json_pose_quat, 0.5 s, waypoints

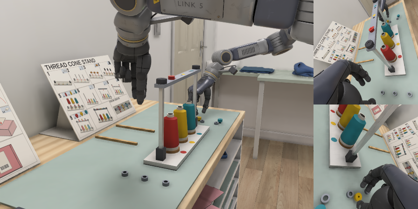R 438 -156 50, 0 0 -100, 60 80 0, 26, tips 15 27 124, 24 68 125, 6 67 125, -10 40 66, -21 39 59. L 418 394 228, 0 1 -100, -51 86 0, 35, tips 15 -22 124, 24 -72 126, 6 -72 125, -10 -41 66, -21 -39 59. Base. Camera 117 961 372, 40 -88 -25, -91 -42 0
{"right": {"position": [0.438, -0.156, 0.050], "rotation": [0.001, 0.314, 0.949, 0.001], "gripper": 0.026, "thumb": [0.015, 0.027, 0.124], "index": [0.024, 0.068, 0.125], "middle": [0.006, 0.067, 0.125], "ring": [-0.010, 0.040, 0.066], "little": [-0.021, 0.039, 0.059]}, "left": {"position": [0.418, 0.394, 0.228], "rotation": [0.002, -0.265, 0.964, 0.003], "gripper": 0.035, "thumb": [0.015, -0.022, 0.124], "index": [0.024, -0.072, 0.126], "middle": [0.006, -0.072, 0.125], "ring": [-0.010, -0.041, 0.066], "little": [-0.021, -0.039, 0.059]}, "base": [0.000, 0.000, 0.000]}

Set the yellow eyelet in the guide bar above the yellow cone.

{"right": {"position": [0.439, -0.157, 0.027], "rotation": [0.002, 0.313, 0.950, 0.000], "gripper": 0.015, "thumb": [0.015, 0.032, 0.124], "index": [0.023, 0.062, 0.125], "middle": [0.006, 0.061, 0.125]}, "left": {"little": [-0.022, -0.039, 0.059]}}
